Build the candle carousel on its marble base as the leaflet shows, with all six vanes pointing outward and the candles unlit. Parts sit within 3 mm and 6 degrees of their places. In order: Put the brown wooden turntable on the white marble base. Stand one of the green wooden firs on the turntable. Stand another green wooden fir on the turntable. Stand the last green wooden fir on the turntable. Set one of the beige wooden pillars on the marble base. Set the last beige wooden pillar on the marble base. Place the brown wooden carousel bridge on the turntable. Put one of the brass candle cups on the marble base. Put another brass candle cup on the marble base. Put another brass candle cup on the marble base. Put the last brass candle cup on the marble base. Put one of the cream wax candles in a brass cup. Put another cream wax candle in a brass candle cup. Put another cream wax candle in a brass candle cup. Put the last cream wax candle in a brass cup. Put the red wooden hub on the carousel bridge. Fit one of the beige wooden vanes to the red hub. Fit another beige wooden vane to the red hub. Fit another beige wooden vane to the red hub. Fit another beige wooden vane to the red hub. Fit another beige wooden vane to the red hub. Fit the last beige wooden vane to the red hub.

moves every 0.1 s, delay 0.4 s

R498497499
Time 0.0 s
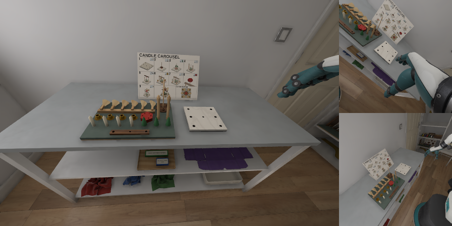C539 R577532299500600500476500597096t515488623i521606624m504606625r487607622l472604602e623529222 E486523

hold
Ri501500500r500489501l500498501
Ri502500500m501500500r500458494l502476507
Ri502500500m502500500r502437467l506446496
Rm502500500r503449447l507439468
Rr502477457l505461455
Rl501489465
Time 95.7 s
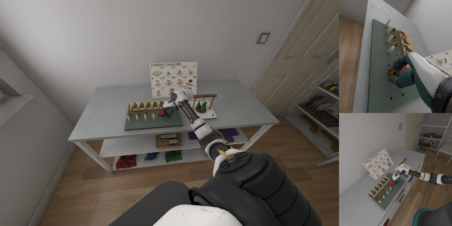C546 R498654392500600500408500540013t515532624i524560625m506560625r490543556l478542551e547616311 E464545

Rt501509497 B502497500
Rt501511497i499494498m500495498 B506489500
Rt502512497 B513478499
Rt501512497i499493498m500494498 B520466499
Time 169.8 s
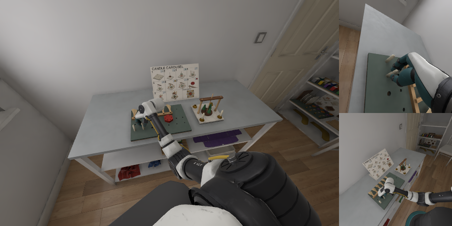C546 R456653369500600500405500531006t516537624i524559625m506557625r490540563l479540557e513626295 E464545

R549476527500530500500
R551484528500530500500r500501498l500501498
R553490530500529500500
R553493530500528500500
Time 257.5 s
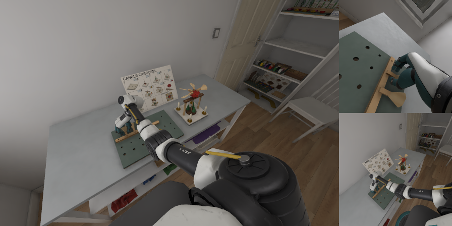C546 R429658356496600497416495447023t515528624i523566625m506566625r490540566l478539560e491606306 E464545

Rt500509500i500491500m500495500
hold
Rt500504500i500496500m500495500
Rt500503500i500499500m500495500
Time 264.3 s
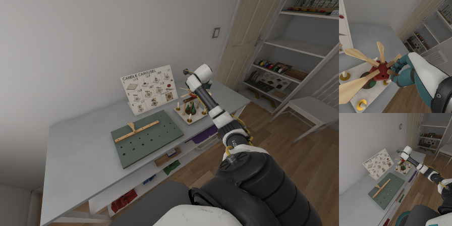C546 R552617410503600506549493587007t515536624i524557625m507559625r490542556l478542551e566602316 E464545

R500498508500472500500
R499498508500471500500
R499497508500472500500
R498497507500474500500
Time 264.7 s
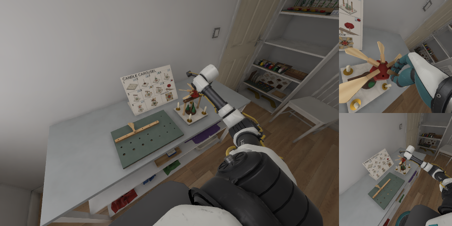C546 R553617412502600507523493597007t515536624i524557625m507558625r490542556l478542551e577595314 E464545

R498498507500475500500
R497498505501479500500
R497498503501483500500
R498498501500489500500t503515495i498491496m499495498
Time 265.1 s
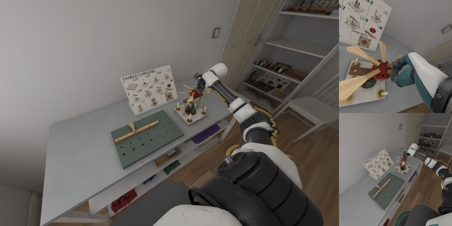C546 R553617416499600506481494598007t515536624i524557625m507558625r490542556l478542551e582587314 E464545

hold
hold
Rt503516494i498490496
Rt503517494
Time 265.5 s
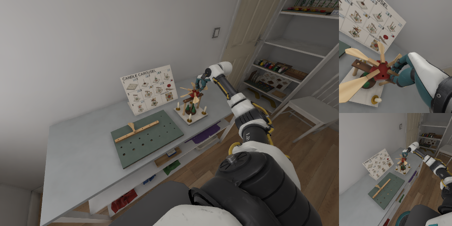C546 R552616419497600506454493589007t515536624i524557625m507558625r490542556l478542551e578586318 E464545

Rm500494498
Rt501509497i499495498m500497499
R499496498t500499500i500499500m500499500
Rt500498500i500502500m500502500
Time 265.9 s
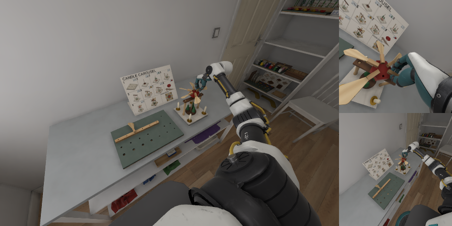C546 R552616419497600506448494585007t515536624i524557625m506559625r490542556l478542551e577586319 E464545

Rt500496500i500504500m500504500
R500494498t500495500i500507500m500507500r500499502l500499501
R500487498t500495500m500505500r500497503l501497503
R492484495r500498506l501498505
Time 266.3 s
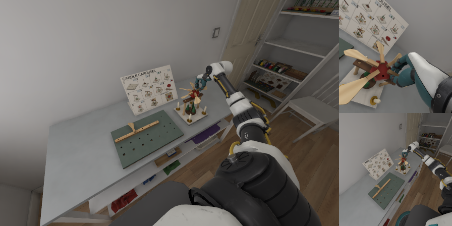C546 R551616419497600505448494585009t515534624i524558625m506559625r490542556l478542551e577586319 E464545

R478486488r500499504
R463488480500498500500r500500503l500500502
R451487475500494500500r500500502l500500502
R445488472500490500500r500500502
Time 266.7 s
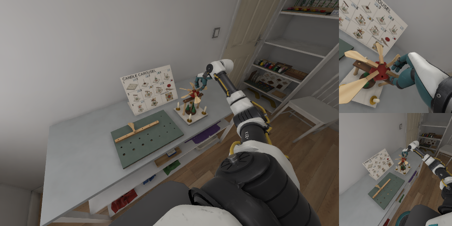C546 R552614419497600505448494585020t515530624i524564625m506565625r490541558l478540552e577585319 E464545

R444491471500487500500r500500502
R443496471499485500500r500500502l501500502
R444501472499483500500r500500502
R445509472500480500500r500500502l500500502
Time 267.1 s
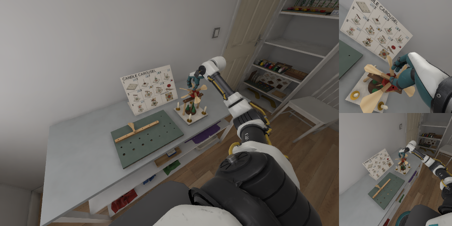C546 R534608411497600506443493582022t515528624i524565625m506565625r490540563l478539557e578587318 E464545

R448517473500477500500l500500501
R449524474499475500500
R450528474499474500500
R451529474500474500500
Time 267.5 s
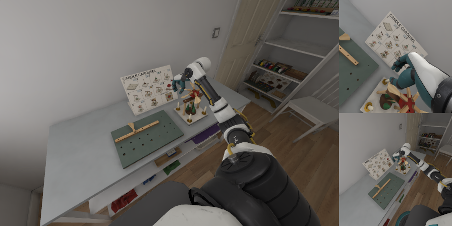C546 R510608399496600504426494567022t515528624i524565625m506566625r490540565l479539559e567597319 E464545

R450527474500473500500
R449525473500474500500
R449522473500475500500
R449523473500475499500
